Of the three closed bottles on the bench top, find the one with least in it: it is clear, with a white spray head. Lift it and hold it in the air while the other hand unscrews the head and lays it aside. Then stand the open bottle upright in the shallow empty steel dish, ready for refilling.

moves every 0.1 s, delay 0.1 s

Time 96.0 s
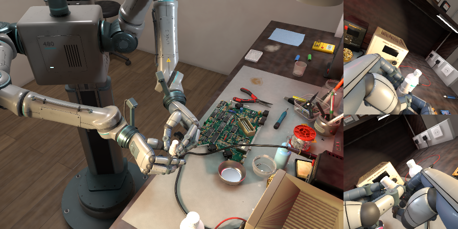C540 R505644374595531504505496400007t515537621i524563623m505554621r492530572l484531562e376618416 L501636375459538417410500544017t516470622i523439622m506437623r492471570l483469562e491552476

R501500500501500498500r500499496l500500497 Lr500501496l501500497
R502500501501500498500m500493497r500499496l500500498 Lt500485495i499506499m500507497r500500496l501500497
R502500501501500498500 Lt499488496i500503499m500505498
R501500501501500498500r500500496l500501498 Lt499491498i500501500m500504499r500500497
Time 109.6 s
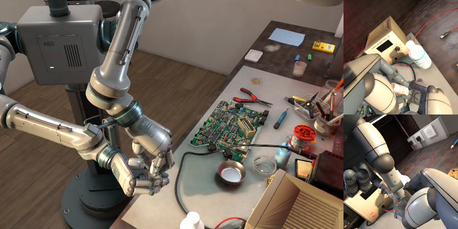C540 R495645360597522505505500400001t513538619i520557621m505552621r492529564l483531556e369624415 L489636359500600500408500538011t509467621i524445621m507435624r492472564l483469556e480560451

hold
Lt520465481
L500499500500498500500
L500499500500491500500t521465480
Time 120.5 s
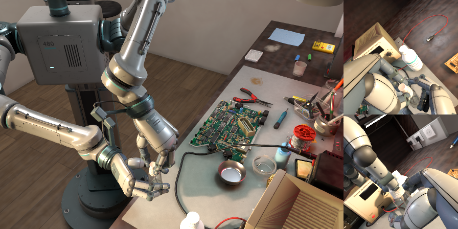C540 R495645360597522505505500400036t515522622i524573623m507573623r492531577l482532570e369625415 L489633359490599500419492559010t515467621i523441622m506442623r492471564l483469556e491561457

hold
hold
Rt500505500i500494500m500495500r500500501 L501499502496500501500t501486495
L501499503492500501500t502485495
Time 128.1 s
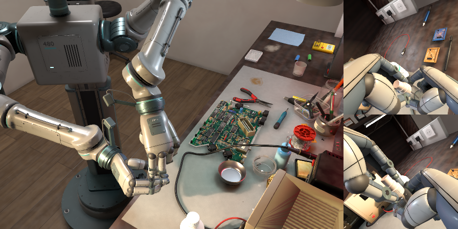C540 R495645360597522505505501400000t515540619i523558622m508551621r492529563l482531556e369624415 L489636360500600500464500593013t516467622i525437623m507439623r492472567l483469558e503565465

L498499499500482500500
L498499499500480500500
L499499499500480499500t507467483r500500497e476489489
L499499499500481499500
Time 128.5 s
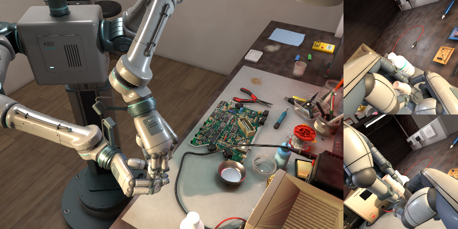C540 R495645360597522505505501400000t515540619i523558622m508551621r492529563l482531556e369624415 L489636360500600500442500581013t511467621i525438623m508439623r492472565l483469557e497562462

L499499499500481500500t511467483i496516495m497519491
L499499499500482500500
L499499500500488500500t514467482
Li496518494m504513493
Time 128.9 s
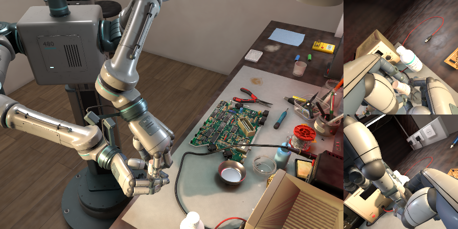C540 R495645360597522505505501400000t516540619i523558622m508550620r492529563l482531556e369624415 L488636359500600500422500562009t509465621i524437623m501445621r492472564l483469557e488559457

Rt503523489 Lt515469483i496520493m505509495
hold
Lt510476489i497516495m501508496
L500499499t502491497i498506499m499504499r500500499
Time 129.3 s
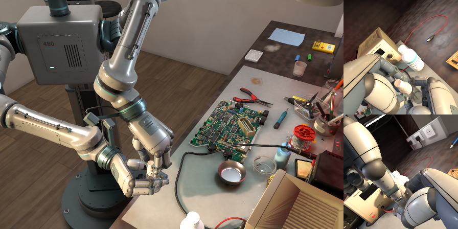C540 R495645359597522505505501400000t516541619i523558622m508550620r492529563l482531556e369624415 L488636360500600500421500562010t512465621i525436623m506443622r492472564l483469557e488559456

Lt497501500i499500500m497499500r500500501l501500500
Lt498503500i499497500m498497500r499500500l500500499
Lt499504499i499495500m499495500r500500499l499500500
Rt501522490 Lt503510500i500489500m500487501r500499505l500501505
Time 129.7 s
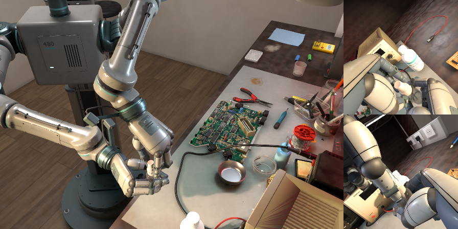C540 R495645360597522505505501400000t516540619i523558622m508550620r492529563l482531556e369624415 L488635359500600500421500562017t509469621i524433623m503440622r492472565l483469556e487559456

Lt505510500i500494500m502488501l500500509
Lt506508501i500499500l500499511
Lt503502500i499502500m502497500r499498508
Rt502516494i499490497m497493497l501500500 Lt501498500
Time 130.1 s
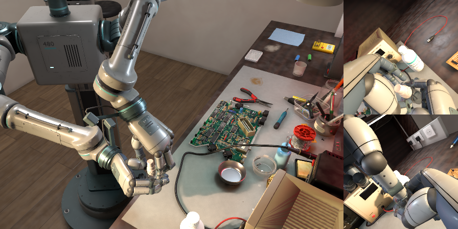C540 R495645360597522505505500400000t515540619i523556621m508550620r492529563l482531556e369625415 L488635359500600500421500562035t514478622i524428623m505429623r492471571l482469565e487559456

Rt502514495i499492497m498494497 Lm501500500r499498506
Rm498495497 L500500500l500499502
Rt503516494m500495497l501500501 Ll500499502
L499500499l500499503
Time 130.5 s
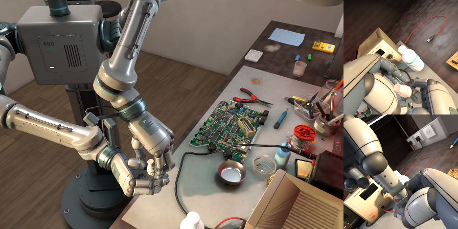C540 R495645360597522505505500400000t514539620i523556621m506551621r492529563l483531556e369625415 L488635359500600500421500562032t515476622i523429623m506429623r491469578l482468568e487559456

L499500499500503500500
L500500499500516500500
L501500500500531500500
Rt502514495i499493498m499493497 L501500501500538500500
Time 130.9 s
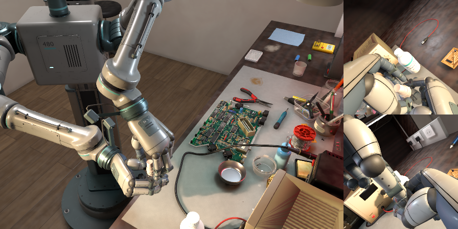C540 R495645360597522505505500400000t515540620i523556621m507551621r492529563l483531556e369625415 L488635359500600500439500579032t515476622i523429623m506429623r491468578l482468570e494561460

L501500501500536500500
L500500500500523500500
L500500499500508501500
hold
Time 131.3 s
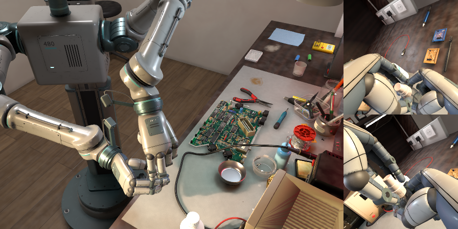C540 R495645360597522505505500400000t515539620i523557621m507551621r492529563l483531556e369625415 L488635359500600500470500595032t515476622i523429623m506429623r491468578l482468570e504566464

hold
L499500501500497500500t500496500i500507500m500505500
L498501502500495500500e491492499
L498501502500496500500i500508499e493494499
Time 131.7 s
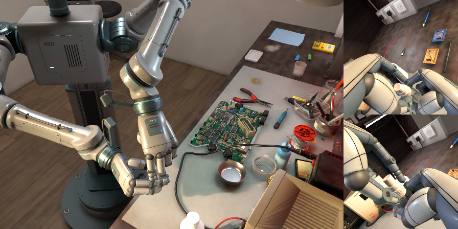C540 R495645360597522505505500400000t515539620i523557621m507551621r492529563l483531556e369625415 L488635359500600500466500594026t515474622i524433623m506432623r491468578l482468570e503565464

Lt500497500i500508499m500505500
Lt500497500m500505500
Lt500497500i500499500
Lt500499500m500505500
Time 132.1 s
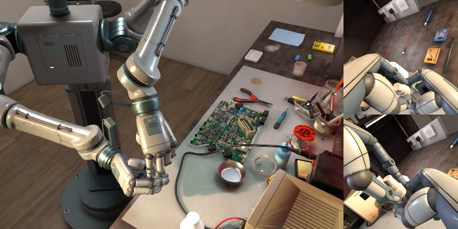C540 R495645360597522505505500400000t514539620i523556621m507551621r492529563l483531556e369625415 L488636360500600500465500593019t515471622i524438623m506437623r491468578l482468570e502564464

L499500500t501489497i499506499m500506498r500501498l501500499
Lt502479492i498513497m500511495r500501496l501501496
Lt502485495i499509498m500508496l502501496
L500500500500498500500t502480492i498510497m499510495r500501496l502501496
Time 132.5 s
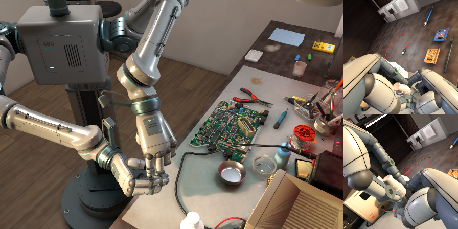C540 R495645360597522505505500400000t514539620i523556621m507551621r492529563l483531556e369625415 L487636359500600500465500594015t515469621i524439623m506438623r491469576l482468568e502564464

L499500500500492500500t503477491i498511497m499512495r500501496l502500496
L499500500500485500500r500501496l501501496
L499500500500481499500t504478491m500512494r500501496l501501496
L499500500500480499500t505475489i498513496m499515493r500501496l500501496
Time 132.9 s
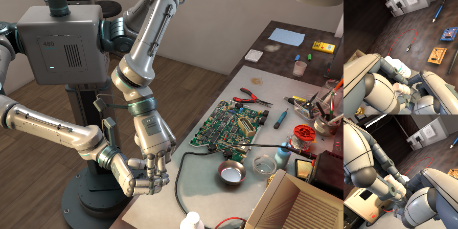C540 R495645360597522505505500400000t514539620i523556621m507551621r492529563l483531556e369625415 L487636359500600500447500585015t512469621i524440622m506437623r491470572l484469562e496561462

L499500499500480500500t507471487i498514496m499517492r500501496
L499500499500482500500t508469485i497516495m499519491r500501496l500500497
L499500500500489500500t509469484i497515495m499519490r500501496
Li497513496r500500496
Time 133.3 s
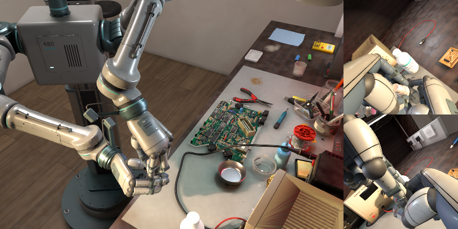C540 R495645360597522505505500400000t514539620i523556621m507550621r492529563l483531556e369625415 L487636359500600499428501570014t510468621i524442622m507437623r492471568l483470558e490559458

Rt504519492i499491497m498492495 Lt511469484r500500496l500499499
Rt504522491i498490497m498490494
Rt505525488i498488496m498489493 L500500500501498500500
Rm500491495 L500500500501491500500
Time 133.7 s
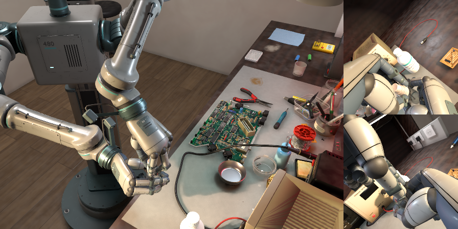C540 R495645360597522505505500400000t514539620i523557622m506550621r492529563l483531556e369625415 L487636359500600500428500569013t510468621i524442622m503437622r492471565l483469556e490559458

Ri498486495m499491495 L500499500500484500500t512469484r500500497
Rt504524489m497489493 L500499500500480500500
L500500500500481500500
L500500500500488500500t515469484
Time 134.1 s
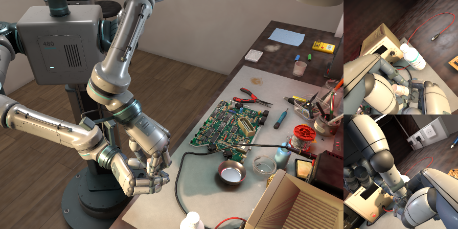C540 R495645360597522505505500400000t515539620i524556621m507549620r492529563l483531556e369625415 L487636359500600500413501549012t508468620i524443622m503437623r492472564l483469556e483559453

Ri498489496m498491494 L500500501
Lt517469484m502520490
hold
Rm497490494 L500500501500498500500t518468483i497512496
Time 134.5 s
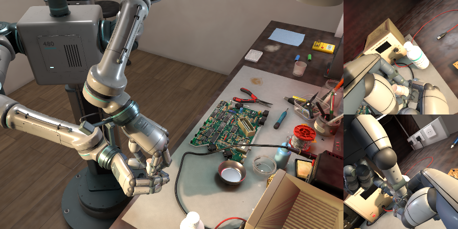C540 R495645360597522505505500400000t515539620i524555621m508549620r492529564l483531557e369625415 L487636359500600500411501545012t508468621i524443622m504437623r492472564l483469556e482559452

L500500500500491501500
L500500500501484501500
L500500500501481500500
L500500500500481500500t518467482
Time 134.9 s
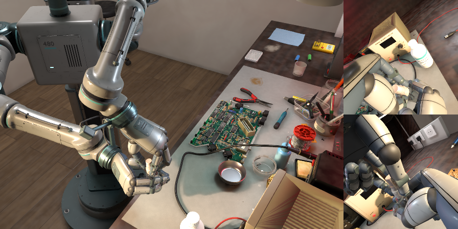C540 R495645360597523505506500400000t516540620i524554621m507549620r492529564l483531557e369625415 L487636359500600500404500528013t509468621i524443622m505437623r492472564l483469556e477560449

L501500501500487500500
L501500501
Lt519467482
hold
